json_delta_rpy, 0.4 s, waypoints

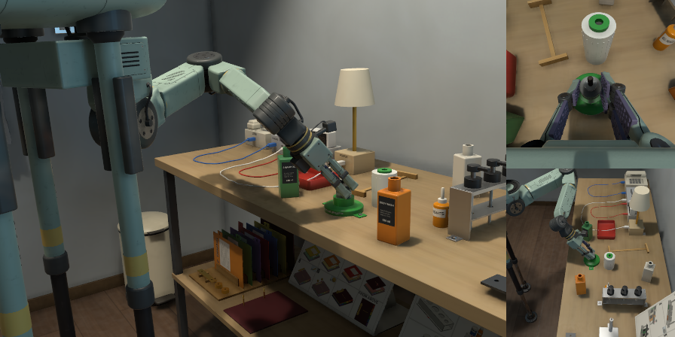R 564 -338 813, 56 -36 -74, -54 -84 -1, 33. Camera -488 -892 1166, 77 59 -25, 60 -80 -5

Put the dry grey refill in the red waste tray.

{"arm": {"position": {"x": 3.0, "y": 3.8, "z": 31.4}, "rotation": {"roll": -0.1, "pitch": 0.0, "yaw": -0.1}, "grip": 0.00}}
